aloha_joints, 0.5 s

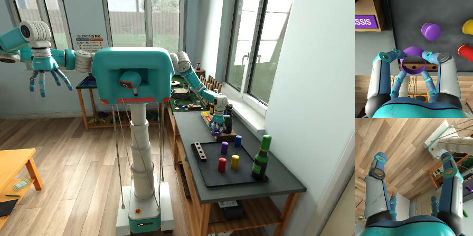R joints 82 81 -52 116 -68 105 148, 367 -317 548, 0 0 -100, 0 100 0, 126, tips 0 -73 123, 72 0 123, 0 72 123, -72 0 123. L joints -36 31 24 123 -139 96 35, 132 510 156, -1 0 -100, 71 71 -1, 51, tips 0 31 123, 31 0 123, 0 -33 123, -33 0 123. Torso joints 584. Base. Camera 1194 75 793, -89 14 -44, 15 99 2
[-0.627, 0.540, 0.413, 2.145, -2.423, 1.680, 0.607, 0.40, 0.000, 0.031, 0.123, 0.031, 0.000, 0.123, 0.000, -0.033, 0.123, -0.033, 0.000, 0.123, 1.437, 1.417, -0.899, 2.031, -1.185, 1.837, 2.588, 1.00, 0.000, -0.073, 0.123, 0.072, 0.000, 0.123, 0.000, 0.072, 0.123, -0.072, 0.000, 0.123, 0.584, 0.000, 0.000, 0.000]

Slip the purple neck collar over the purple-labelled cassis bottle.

[-0.836, 0.630, 0.769, 2.203, -2.119, 1.748, 0.471, 0.38, 0.000, 0.030, 0.122, 0.029, 0.000, 0.123, 0.000, -0.032, 0.122, -0.031, 0.000, 0.122, 1.437, 1.417, -0.899, 2.031, -1.185, 1.837, 2.588, 1.00, 0.000, -0.073, 0.123, 0.072, 0.000, 0.123, 0.000, 0.072, 0.123, -0.072, 0.000, 0.123, 0.584, 0.000, 0.000, 0.000]
